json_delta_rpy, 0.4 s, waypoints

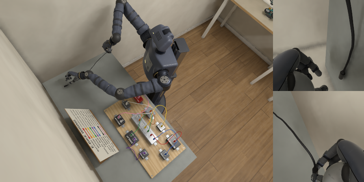R 403 -218 168, -21 3 -98, 80 -56 -19, 0, tips 14 36 124, 16 58 126, 7 44 65, -10 41 58, -20 38 54. L 778 -44 70, 76 32 -57, -39 92 -1, 10, tips 15 -29 124, 15 -65 125, 6 -43 74, -10 -40 66, -22 -39 60. Base. Camera 563 759 1448, -21 -40 -89, -96 24 12

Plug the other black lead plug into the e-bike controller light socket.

{"right": {"position": {"x": 0.2, "y": 0.8, "z": 12.0}, "rotation": {"roll": 3.5, "pitch": -2.4, "yaw": 1.9}, "thumb": {"thumb_x": 4.2, "thumb_y": 25.8, "thumb_z": -11.2}, "index": {"index_x": 5.3, "index_y": -24.1, "index_z": -10.4}, "middle": {"middle_x": 0.0, "middle_y": -0.1, "middle_z": -0.2}, "ring": {"ring_x": -0.7, "ring_y": 0.6, "ring_z": 0.0}, "little": {"little_x": 0.5, "little_y": 0.5, "little_z": 0.6}}, "left": {"position": {"x": 15.6, "y": -5.6, "z": -21.1}, "rotation": {"roll": 0.1, "pitch": -0.5, "yaw": -0.6}, "thumb": {"thumb_x": 0.1, "thumb_y": 0.1, "thumb_z": 0.0}, "index": {"index_x": -0.7, "index_y": 0.6, "index_z": -0.2}, "middle": {"middle_x": -0.1, "middle_y": -0.1, "middle_z": 0.2}, "ring": {"ring_x": -0.1, "ring_y": -0.2, "ring_z": -0.8}, "little": {"little_x": 0.2, "little_y": 0.0, "little_z": -0.2}}}
